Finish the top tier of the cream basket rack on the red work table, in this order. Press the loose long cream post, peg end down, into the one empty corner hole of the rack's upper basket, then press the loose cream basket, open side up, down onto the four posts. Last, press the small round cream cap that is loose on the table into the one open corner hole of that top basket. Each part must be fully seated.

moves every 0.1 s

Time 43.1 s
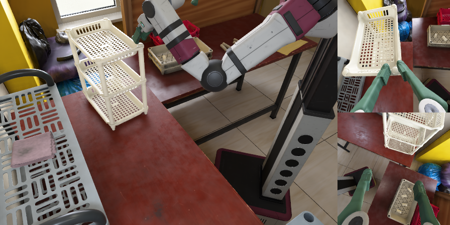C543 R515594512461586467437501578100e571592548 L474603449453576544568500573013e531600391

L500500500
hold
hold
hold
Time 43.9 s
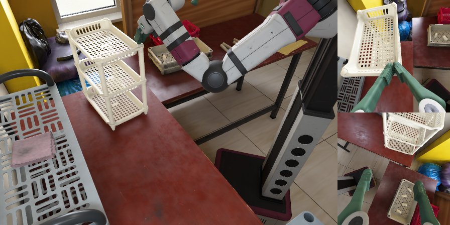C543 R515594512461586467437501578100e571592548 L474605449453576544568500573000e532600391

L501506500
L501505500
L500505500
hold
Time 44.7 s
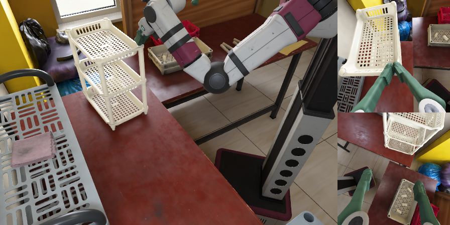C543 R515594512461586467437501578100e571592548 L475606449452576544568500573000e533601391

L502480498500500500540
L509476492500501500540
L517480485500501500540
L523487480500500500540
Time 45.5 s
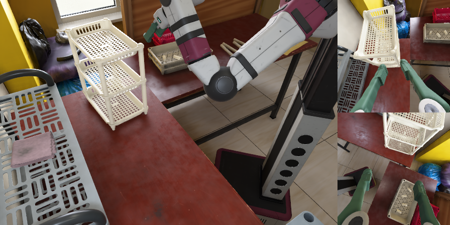C543 R515594511461586467437501578100e571592548 L487595437452576545568500573037e532594375

hold
hold
hold
hold
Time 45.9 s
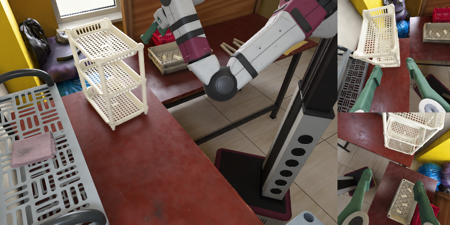C543 R515594512461586467437502578100e571592548 L487595437453576545568499573059e532594374

hold
hold
hold
hold
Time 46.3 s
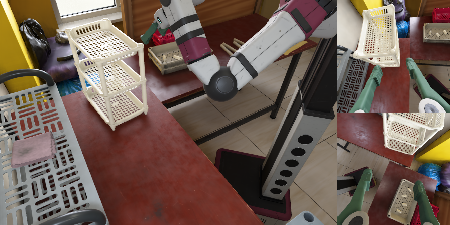C543 R515594512461586467437501578100e571592548 L487595437453576545568499573059e532594374

hold
hold
hold
hold
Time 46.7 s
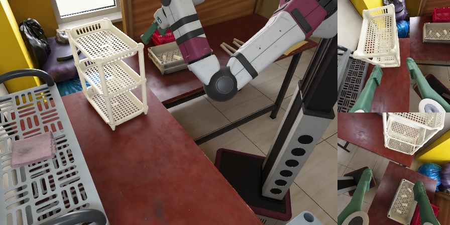C543 R515594512461586467437501578100e571592548 L488595437453576545568499573059e532594374

done
